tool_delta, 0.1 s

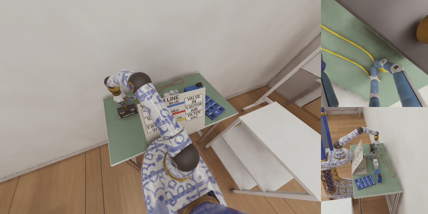R -296 701 531, 6 100 5, -87 8 -48, 74, tips 0 -117 122, 8 4 146, -8 4 146. Base. Head -22 54. Camera 718, 0 81 59, 100 0 0

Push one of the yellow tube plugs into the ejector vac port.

R500499493500500500488t500514513i496498495m505498494 B500500500
